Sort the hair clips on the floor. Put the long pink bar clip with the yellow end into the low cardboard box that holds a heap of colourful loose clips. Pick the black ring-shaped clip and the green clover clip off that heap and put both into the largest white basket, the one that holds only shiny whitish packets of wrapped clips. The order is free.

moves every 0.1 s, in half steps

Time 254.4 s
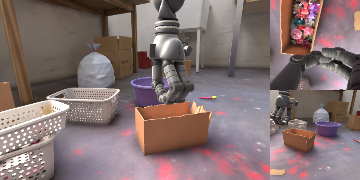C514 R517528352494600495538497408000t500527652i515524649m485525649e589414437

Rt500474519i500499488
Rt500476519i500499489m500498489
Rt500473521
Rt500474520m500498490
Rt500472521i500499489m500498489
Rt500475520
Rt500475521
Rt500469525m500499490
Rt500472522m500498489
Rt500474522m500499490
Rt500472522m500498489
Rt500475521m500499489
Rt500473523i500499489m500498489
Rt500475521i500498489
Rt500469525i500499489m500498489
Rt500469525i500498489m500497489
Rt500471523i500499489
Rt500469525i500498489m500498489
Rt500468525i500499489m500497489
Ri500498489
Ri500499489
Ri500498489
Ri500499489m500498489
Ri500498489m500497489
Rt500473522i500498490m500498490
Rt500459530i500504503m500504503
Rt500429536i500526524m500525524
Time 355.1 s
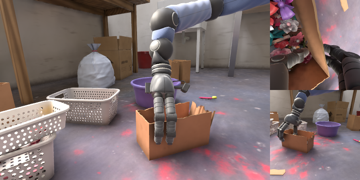C514 R517552349495589454499454411031t500473677i515526678m485525678e596446463

R500490498
R500484498500498502500
R500482498503492503500
R502486500505486505500
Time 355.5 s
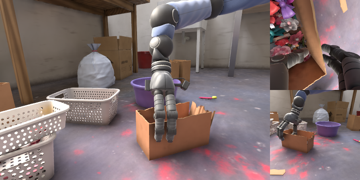C514 R517550349495589455504455411031t500473677i515526678m485525678e595444463

R501486498510480508500
R501486498513474509500
R503486497513472511500
R504488499513474509500
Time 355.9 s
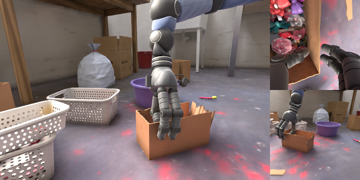C514 R518548349496593462524464410031t500473677i515526678m485525678e593438458

R504490499510480506500
R501492498507488504500
R502496500
hold
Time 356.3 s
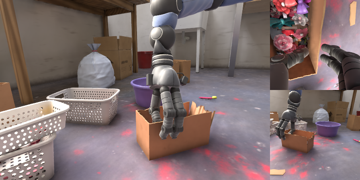C514 R518547349497594466532469411031t500473677i515526678m485525678e592435455

hold
R500496500
R502496500502500500500
R511498502502498493500
R519500504504496485500
